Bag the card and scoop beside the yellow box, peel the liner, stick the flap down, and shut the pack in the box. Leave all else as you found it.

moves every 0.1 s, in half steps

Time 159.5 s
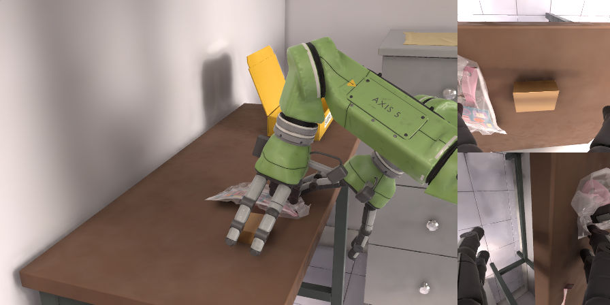C521 R541606444442578523427438529126t519426647i518576646m482575646r482426647e654561423 L512592417471596503463491407126t518601627i518399629m482400630r482600630e584557367

Rm500496502 L501466504
L501464504
Ri500493503 L499466502
L501478503
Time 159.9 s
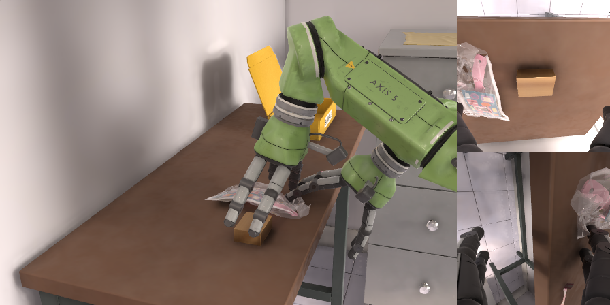C521 R541606444442578523427438529126t519426647i518575646m482574647r482426647e654561423 L511585418471596503463491408126t518601627i518399629m482400630r482600630e582554368

Ri500492503
hold
L501498498
hold
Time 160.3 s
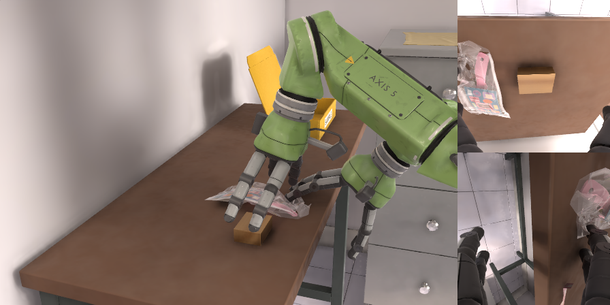C521 R541606444442578523428437529126t519426647i518575647m482574647r482426647e654561423 L511584418471596502463491407126t518601627i518399629m482400630r482600630e582553369

Ri500492502m500497501
R503502499t500506500i500492501m500499500r500506500 L488496504
R503498499t500511500i500488500m500500499r500511500 L465492515499500497500
R502496501t500511500i500487501r500511500 L448488522498500495500
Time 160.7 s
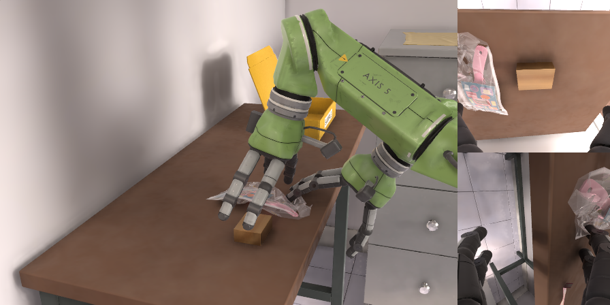C521 R541606444442578523427438529124t519432647i518572646m482573647r482432647e654561423 L508583419472596502463491408126t518601627i518399629m482400630r482600630e579552371

R502494501t500509499i500486501m500501500r500510499 L441490524498498495500
R503488499t500506499i500485501r500510499 L441492522499498496500
R506478496t500505499i500485501r500511499 L441498522
R506468496t500504500i500486501m500499500r500505500 L441500522499500497500
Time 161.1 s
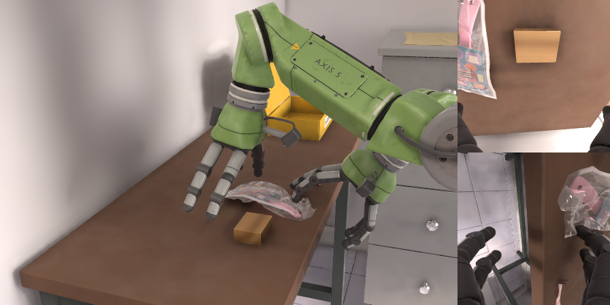C521 R541603444442578523427438529100t519442646i518558646m482575646r482446646e654561423 L495582424476597501463491407126t518601627i518399629m482400630r482600630e568545378

R504464495t500504500i500494500r500506500 L443502522499500497500
R500462489t500505500i500495500 L455502518
R495460483t500505500i500496500 L478502509
R488456479t500506500
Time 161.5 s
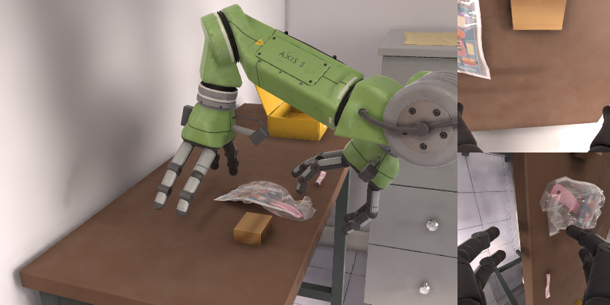C521 R541596442443579523427438529086t519448646i518550646m482574646r482451646e653559422 L486583428478598500463491407126t518601627i518399629m482400630r482600630e560540382

R486456474t500503501i500486500m500484504r500514500
R485456471t500495500i500499500m500497500r500501500
R483456471t500498500m500495499 L503498499500500500500
R486466478m500495498r500494500
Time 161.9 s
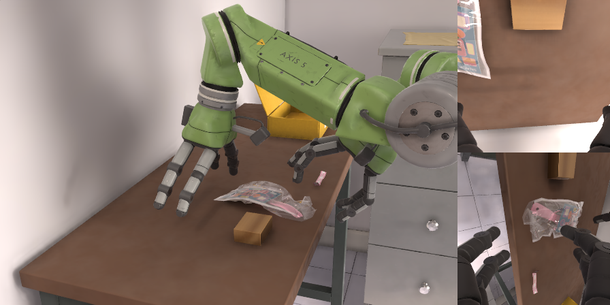C521 R538588437442579523427438529079t519448647i518544647m482566648r482457646e648556421 L486583428477597500463491407126t518601627i518399629m482400630r482600630e560540382

R495482490t500503500m500491499
Rt500504500m500489500
Rm500489500
Rt500506500i500490500m500491501r500510500
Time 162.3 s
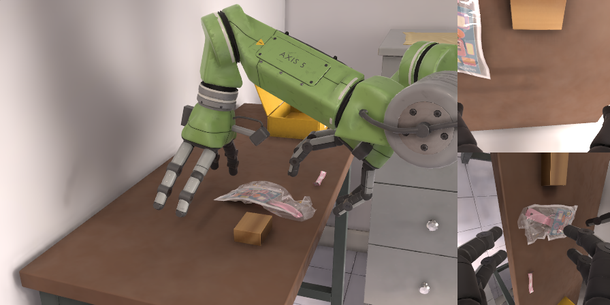C521 R536584435443579523427438529080t519451647i518547646m482556647r482452646e647555421 L486583427478597500463491407126t518601627i518399629m482400630r482600630e560540382

Rt500519498i500470496m500473499r500530496
Rt500501500i500499500m500498500r500501500 L500502500
R513500500t500501500i500503500m500498499r500497500 L497516503499500497500
R523500500t500502500i500504501m500499499r500496501 L492532504
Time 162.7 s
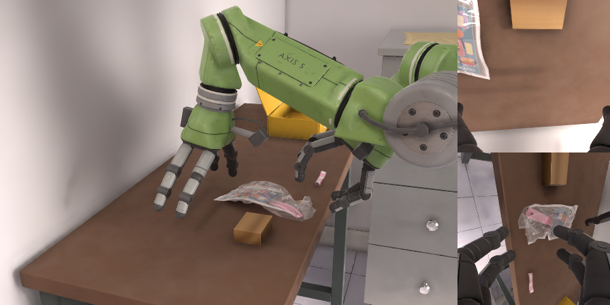C521 R537585435443579523427438529063t519459647i518537646m482543647r482463646e648555421 L486584428478598500463491407126t518601627i518399629m482400630r482600630e559540382

R530500500t500511500i500495500m500489499r500505500 L492540504499500497500
R532500501t500510500i500495500m500488500r500505500 L493538502499500497500
R532500501t500505500i500495500m500495500r500505500 L497532501499500497500
R530500500t500502500i500496500m500495500r500504500 L500524500
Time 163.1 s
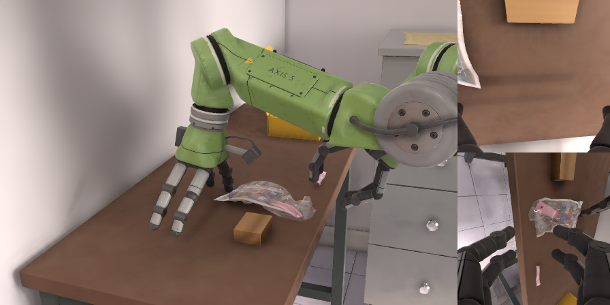C521 R543585435442579523427438529048t519469646i518533646m482533646r482467646e654556421 L484593428481598498463491407126t518601627i518399629m482400630r482600630e557540383

R530500500t500507498i500490498m500491498r500510498 L502516501
R530500500t500501500i500498500m500498500r500502500 L504510499
R531500502 L510504497
R529500502t500497501i500503501 L517504495
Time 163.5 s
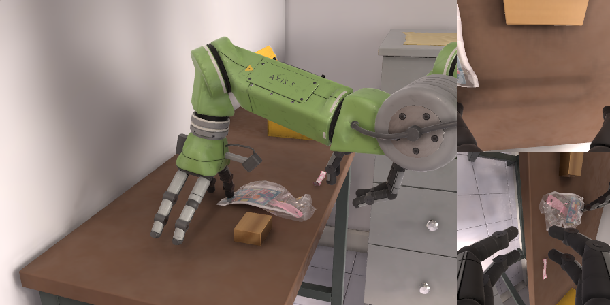C521 R548585435442579523427438529039t519472646i518527646m482528646r482472646e659557421 L484595428481598499463492407126t518601627i518398629m482400630r482600630e558542383

R519500500 L520502492i500499499
L522502493
L522502493i500499499
L520502492
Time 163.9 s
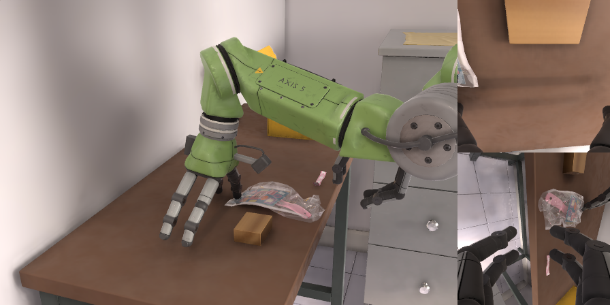C521 R551585435442579523427438529043t519471646i518529646m482530646r482471646e661557421 L488595427481598499463492407126t518601627i518398629m482400630r482600630e561544381

L520502492i500499499
L520502492
L522500493i500499499
L522500493
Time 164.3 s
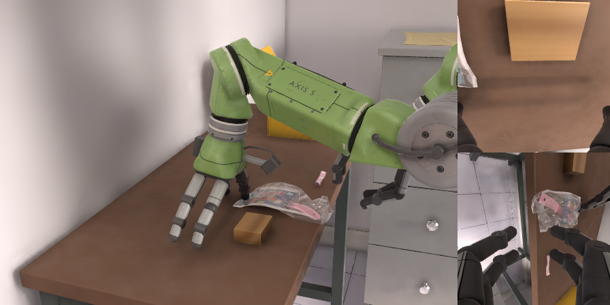C521 R551585435443579523427438529043t519471646i518529646m482530646r482471646e661557421 L492595426481598499463492407126t518601627i518398628m482400630r482600630e564546380

L522502493
L520502492
L520500492
L519500494
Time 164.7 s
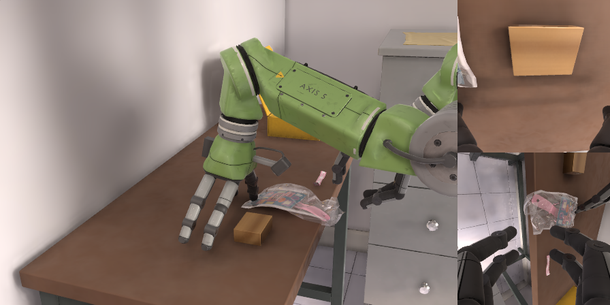C521 R551585435443579523427438529043t519471646i518529646m482530646r482471646e661557421 L495595424481598499463492407126t518601627i518397628m482400630r482600630e567548378

L512500496
hold
hold
R501510503t500497500i500503500m500503500r500497500 L507500498
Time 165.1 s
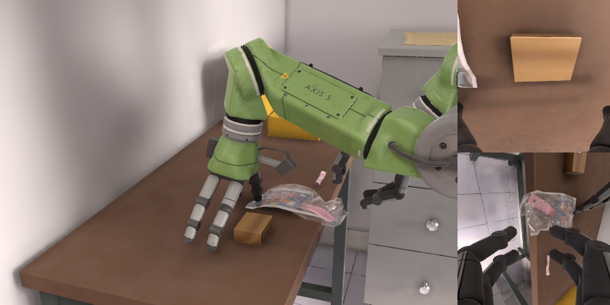C521 R551585435443579523427438529043t519470646i518530646m482530646r482470646e661557421 L497595424481598499463492407126t518601627i518397628m482400630r482600630e568548377

R501522504 L510500497
R502528507t500497500i500503500r500497500 L508500496
R502528507
R502528507
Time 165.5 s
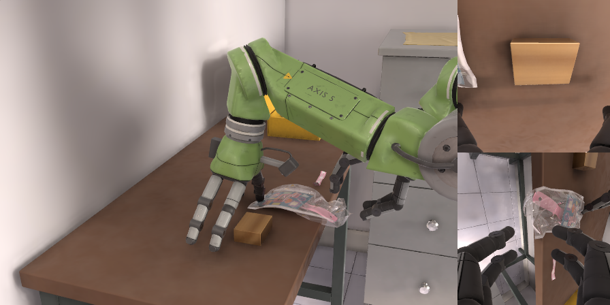C521 R551590436443579523427438529049t519467646i518532646m482533646r482468646e662558421 L498595424481598499463492407126t518601627i518397628m482400630r482600630e569549377

R498524506
R494518506
R489508507
R485502507 Li500500501
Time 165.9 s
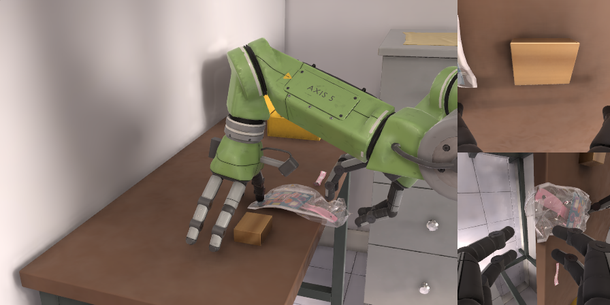C521 R549594438443579523427438529050t519467646i518533646m482533646r482467646e661559422 L498595424481598499463492407126t518601627i518397628m482400630r482600630e568549377

R483500507 Li500500501
R483500507 Li500502501
R485498507 L502500501i500503502
R490498505 Li500503502
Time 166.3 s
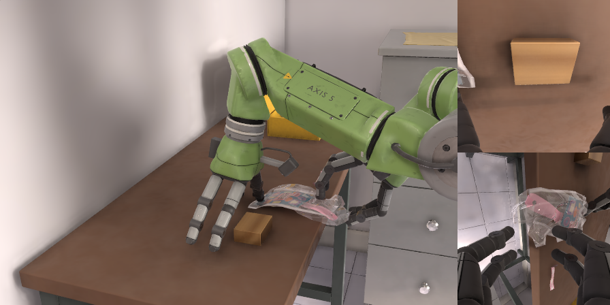C521 R545595439443579523427438529049t519467646i518532646m482533646r482467646e658559422 L498595424481598499463492407126t518601627i518397629m482400630r482600630e569549377

Li500503501
R500500500i500502501 Li500502499
Li500502499
Rt500502500i500498500m500498500r500502500 Li500501497
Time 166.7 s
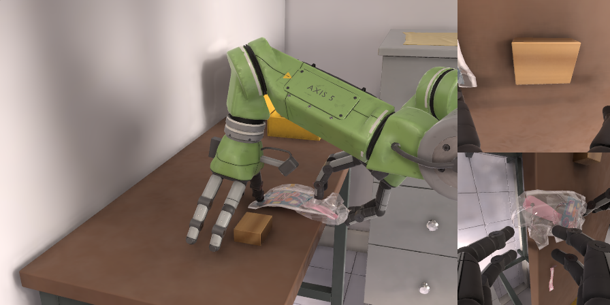C521 R545595440443579523427438529049t519467646i518532647m482533646r482467646e657559422 L498595424481598499463492407126t518601627i518398630m482400630r482600630e568549377

Rt500505500i500495500m500495500r500505500 Li500499495
Ri500495500 Li500497492
Rt500505500i500495500m500495500r500505500 Li500495490
Rt500505500i500495500m500495500r500504500 Li500494489
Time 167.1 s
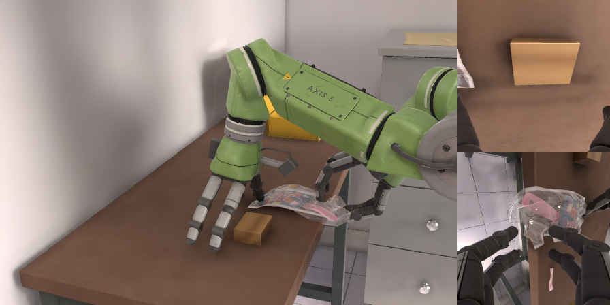C521 R545595440443579523427438529038t519473646i518527647m482528646r482473646e657559422 L498595424481598499463492407126t518601627i518395627m482400630r482600630e568549377

Rt500505500i500495500m500495500r500504500 Li500493488
Rt500504500i500495500m500496500r500504500 Li500493487
Rt500504500i500495500m500496500r500504500 Li500496492
Rt500504500i500495500m500496500r500504500 Li500504503
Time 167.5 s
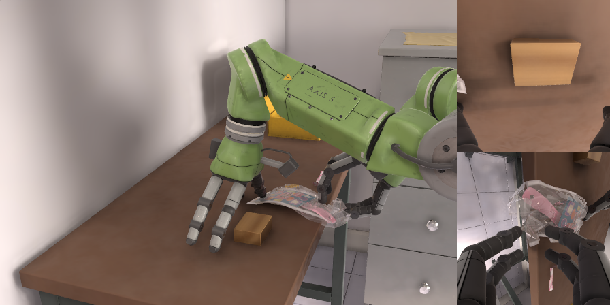C521 R545595440443579523427438529027t519479646i518522647m482522646r482477646e657559422 L498595424481598498463491407126t518601627i518390622m482400630r482600630e569549377

Rt500504500i500495500m500496500r500504500 Li500507506
Rt500504500i500495500m500496500r500504500 Li500506505
Rt500504500i500495500m500496500r500504500 Li500504502
Rt500504500i500495500m500496500r500504500 Li500503501
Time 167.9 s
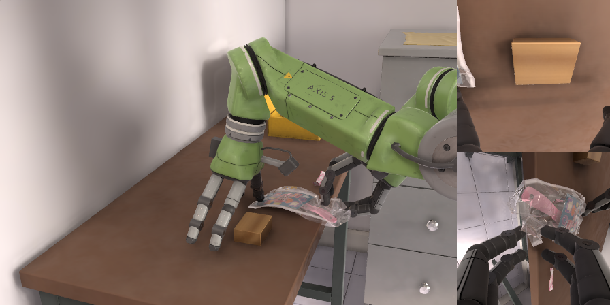C521 R545595440443579523427438529018t519483646i518517647m482518646r482481646e657559422 L498595424481598499463492407126t518601627i518397629m482400630r482600630e569549377

Rt500504500i500495500m500496500r500504500 Li500502500
Rt500504500i500495500m500496500r500504500 Li500502499
Rt500504500i500494499m500496500r500504500 Li500501497
Rt500504500i500494499m500496500r500504500 Li500499495
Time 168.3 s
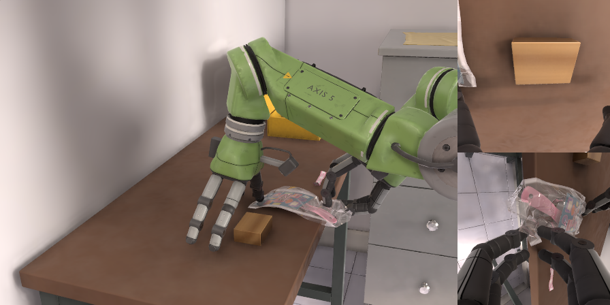C521 R545595440443579523427438529006t519489646i518511647m482513646r482486646e657559422 L498595424481598499463492407126t518601627i518398630m482400630r482600630e568549377

Rt500504500i500494499m500496500r500504500 Li500497492
Rt500504500i500495500m500496500r500504500 Li500495490
Rt500504500i500495500m500495500r500504500 Li500493489
Rt500505500i500494500m500495500r500504500 Li500493488
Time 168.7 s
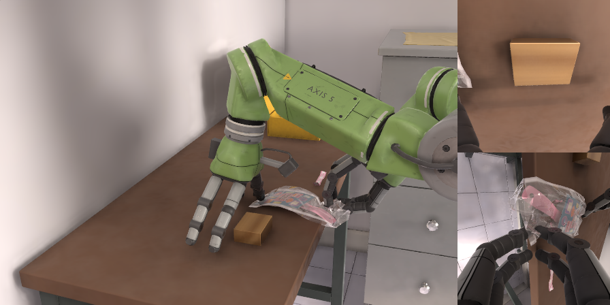C521 R545595440443579523427438529001t519492647i518508648m482508646r482491646e657559422 L498595424481598499463492407126t518601627i518394625m482400630r482600630e569549377

Rt500506500i500493499m500495500r500505500 Li500493487
Rt500507499i500497499m500495500r500505500 Li500498495
Rt500502498m500495500r500505500 Li500504503
Rm500494499r500506499 Li500506506
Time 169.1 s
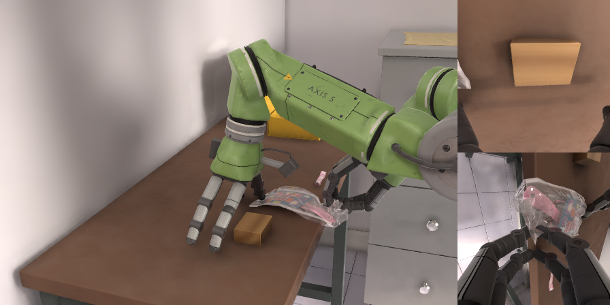C521 R545595440443579523427438529000t519493648i518510648m482506648r482493648e657559422 L498595424481598498463491407126t518601627i518393624m482400630r482600630e569549377

Rt500505498i500494497m500496498r500504498 Li500505504
Rt500512495i500485493m500487493r500513493 Li500504502
Rt500519491i500475487m500478487r500522487 Li500503501
Rt500522488i500469482m500472483r500527483 Li500503499
Rr500527484 Li500502498
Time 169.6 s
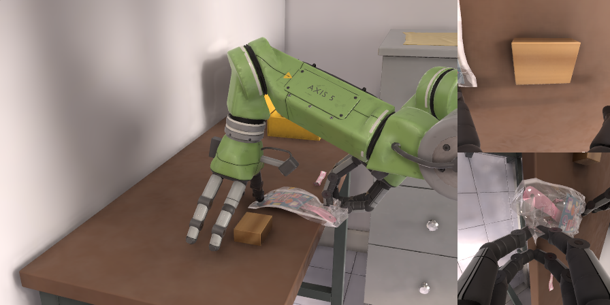C521 R545595440442579523427438529000t519494647i518510648m482505647r482495646e657559422 L498595424481598499463492407126t518601627i518398630m482400630r482600630e568549377

Rm500473484 Li500501497
Li500498494
Li500496492
Li500494490
R502500501 Li500493488
Li500493488
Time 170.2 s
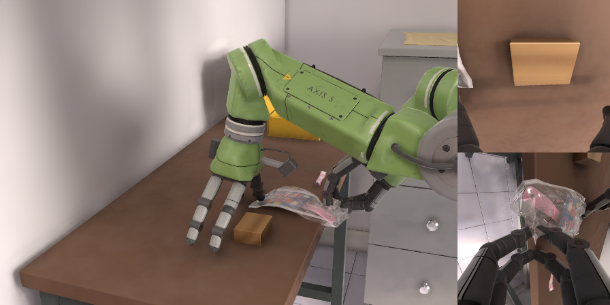C521 R545595440443579523427438529000t519494647i518510648m482505647r482495646e657559422 L498595424481598499463492407126t518601627i518394626m482400630r482600630e569549377

Li500493488
Li500502500
R501500498 Li500505505
Li500506506
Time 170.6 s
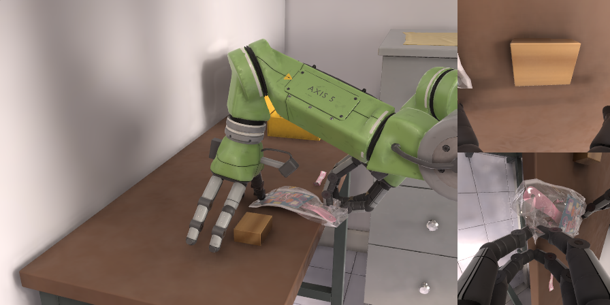C521 R545595440443579523427438529000t519494647i518510648m482505647r482495646e657559422 L498595424481598498463491407126t518601627i518393624m482400630r482600630e569549377

R502502501 Li500504503
R502502501 Li500503501
Li500503500
Li500502499
Li500502498
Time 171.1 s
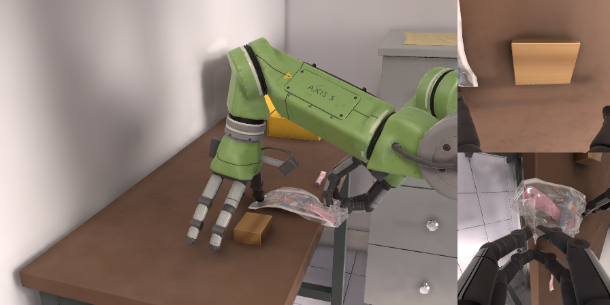C521 R545595440442579523427438529000t519494647i518510648m482505647r482495646e657559422 L498595424481598499463492407126t518601627i518398629m482400630r482600630e568549377

Li500500496
Li500498493
Li500496491
Li500494489
Li500493488
R501492498 Li500493487
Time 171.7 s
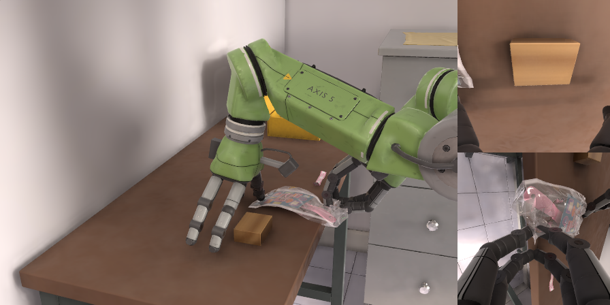C521 R545595440442579523427438529000t519494647i518510648m482505647r482495646e657559422 L498595424481598499463492407126t518601627i518393625m482400630r482600630e569549377

R499484497 L503500499i500495490
R497474497 L503500499i500503502
R499470497 Li500506506
R499466497 Li500506505
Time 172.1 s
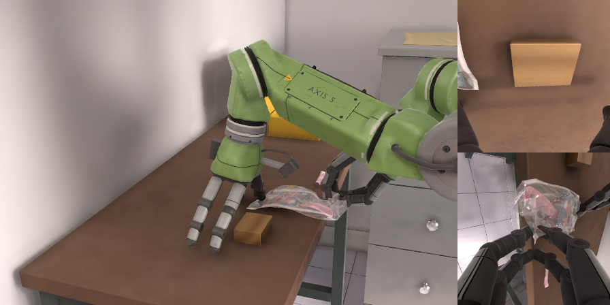C521 R545591439443579523427438529000t519494647i518510648m482505647r482495646e656558422 L498596424481598499463492407126t518601627i518394626m482400630r482600630e569549377

R498464499 Li500505503
R497462501 Li500504502
R495460502 Li500504501
R490458503 Li500504500
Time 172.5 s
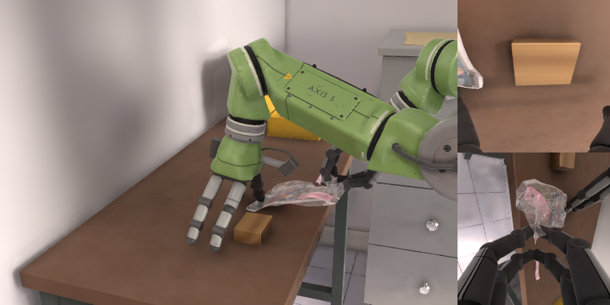C521 R544583439442579523427438529000t519494647i518510648m482505647r482495646e654555422 L498595424481598500463492407126t518601627i518397629m482400630r482600630e569549377

R487460506 Li500502498
R483460507499500497500 Li500500496
R480462508498500495500 Li500498493
R478462509498500495500 Li500496491
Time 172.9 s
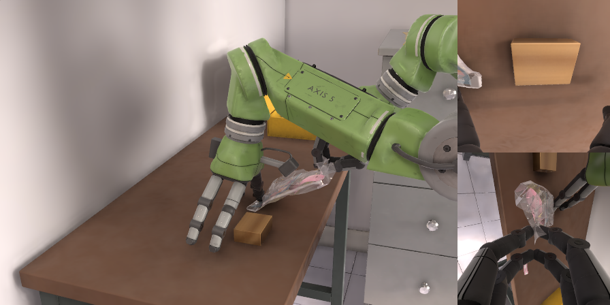C521 R540575441444580522426440529000t519494647i518510648m482505647r482495646e647552423 L498595424481598500463493407126t518601627i518397628m482400630r482600630e569549377

R475464510498500493500 Li500494490
R471466511497500490500 Li500494489
R470470513495500490500 Li500494488
R468472512495500490500 Li500495489
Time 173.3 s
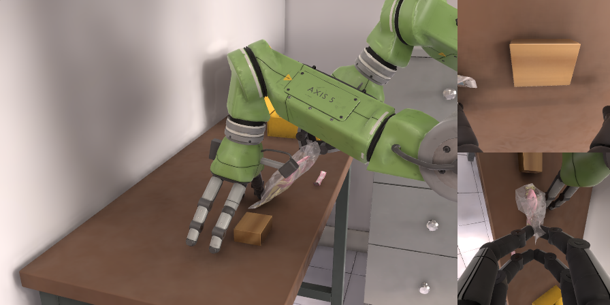C521 R534569443449584520422445531000t519494647i518510648m482505647r482495646e637545424 L498596424481598499463492407126t518601627i518391623m482400630r482600630e569549377

R471474511495500490500 Li500496490
R483482507 Li500497492
Li500498493
R502498501500500500500 Li500504502
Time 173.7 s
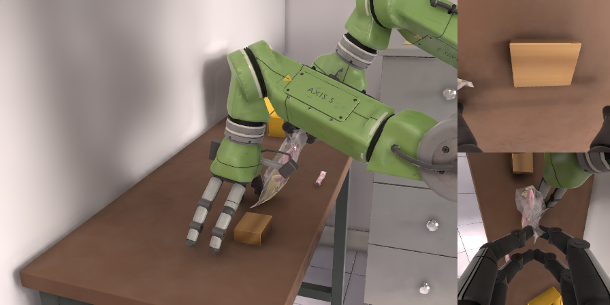C521 R529566445453587518420450532000t519494647i518509648m482505647r482495646e630540426 L498596424481598498463491407126t518601627i518388619m482400630r482600630e569549377

Li500507507
Li500507507
Li500505504
Li500502501
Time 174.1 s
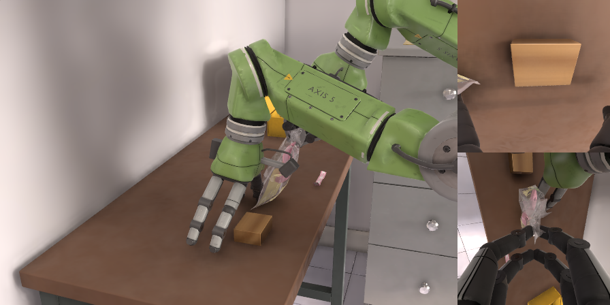C521 R529565445453587518420450532000t519494647i518509648m482505647r482495646e630540426 L498596424481598499463492407126t518601627i518397628m482400630r482600630e569549377

L501498498i500502499
L500494500i500501498
L497490501i500501497
L491486501i500498494
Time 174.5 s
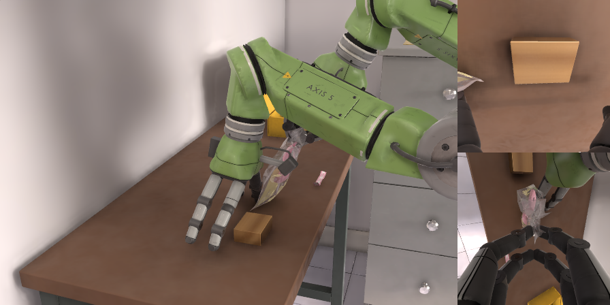C521 R529565445453587518420450532000t519494647i518509648m482505647r482495646e630540426 L497595424481598499463492407126t518601627i518400632m482400630r482600630e568548377

R502494501501500498500 L482482502i500494490
R495484502498500493500 L471480503i500496495
R490474505495500490500 L465480503i500498497
R487470506495500490500 L462480499
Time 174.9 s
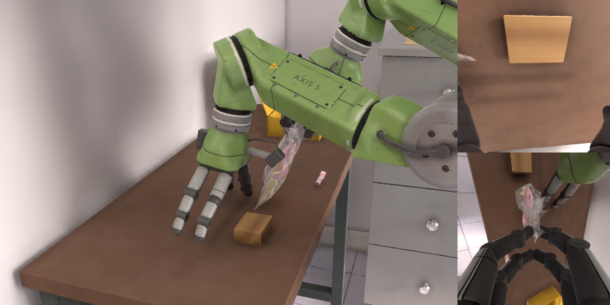C521 R528563445457589517418454533000t519494647i518509648m482505647r482495646e626537426 L492591424481598498463491408126t518601627i518400631m482400630r482600630e564545379

R487468506496500488500 L463476491
R485464505496500488500 L463470478
R483458507494500487500 L463466468
R483458507493500485500 L463464461
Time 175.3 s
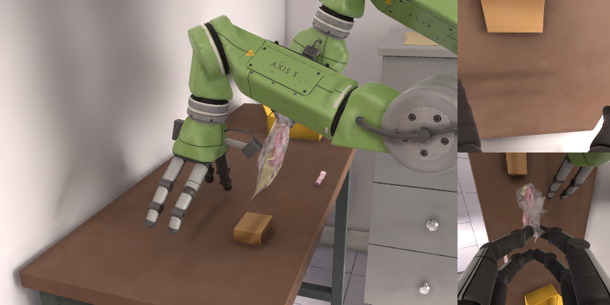C521 R525556447465593514414463534000t519494647i518509648m482505647r482495646e618527428 L483586421481598498463491407126t518601627i518401633m482400630r482600630e558540379

R485462507494500487500 L468468465
R492476504498500493500 L483480481
L498492495
hold
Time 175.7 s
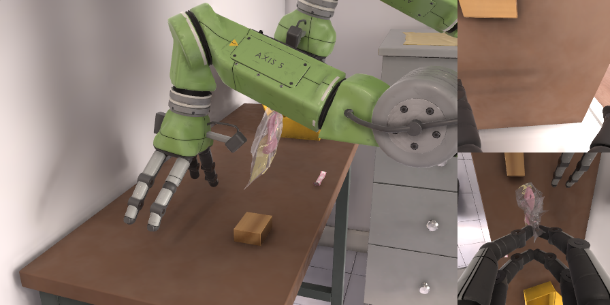C521 R522551447471595512412469535000t519494647i518509648m482505647r482495646e612519430 L478582416481598498463491407126t518601627i518401633m482400630r482600630e555538378

hold
hold
hold
hold
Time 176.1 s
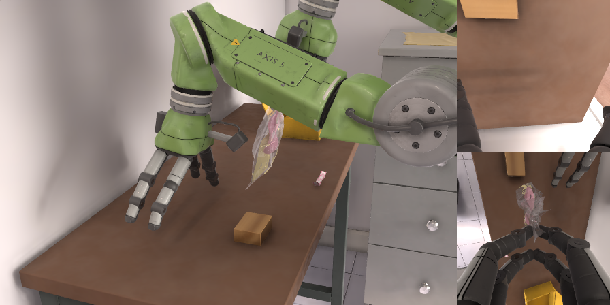C521 R523551447471595512412469535000t519494647i518509648m482505647r482495646e612519430 L479582416481598498463491407126t518601627i518401633m482400630r482600630e555538378

R504498499
hold
hold
hold
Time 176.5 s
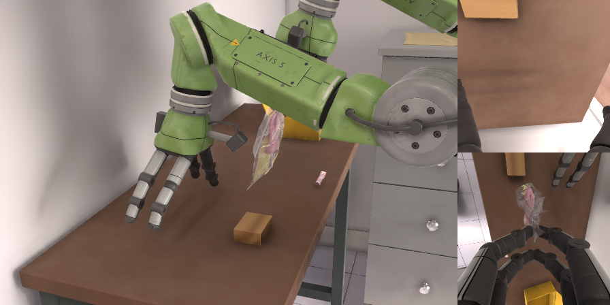C521 R523551447471595512412469535000t519494647i518509648m482505647r482495646e612519430 L478582416481598498463491407126t518601627i518401633m482400630r482600630e555538378

R509526499503500510500
R514552496506500519500
R526564492509500522500
R534556489509500522500e567586485 Le497496501
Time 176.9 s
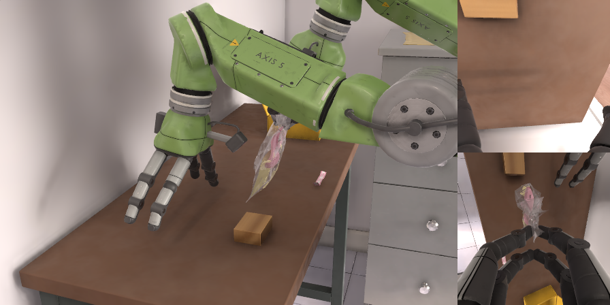C521 R524558447463592514415461534000t519494647i518509648m482505647r482495646e620531428 L478582416481598498463491407126t518601627i518401633m482400630r482600630e555538378

R541554487507500522500
R541552485506500519500
R541548487505500515500
R538548488505500510500
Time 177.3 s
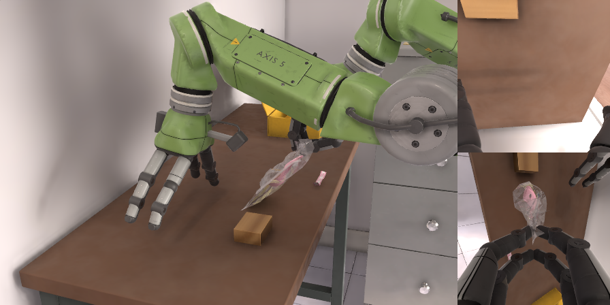C521 R532570444450584520422446531000t519494647i518510648m482505647r482495646e636546425 L479582416481598498463491407126t518601627i518401633m482400630r482600630e555537378

R536544489505500510500
R536544489503500510500
R536544489503500510500
R531542490504500508500 L504498499502502501500
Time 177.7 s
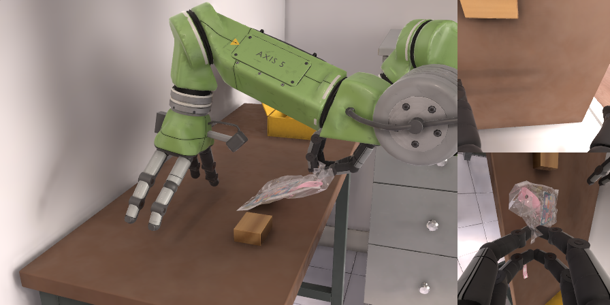C521 R539580442444580522426440529000t519494647i518510648m482505647r482495646e648553423 L479582416481598498463491407126t518601627i518401633m482400630r482600630e555537378

R527538490 L515498499503514503500
R522534491 L529498497504528508500
R520532492 L537496498506536508500
R519532494 L539496497507538509500
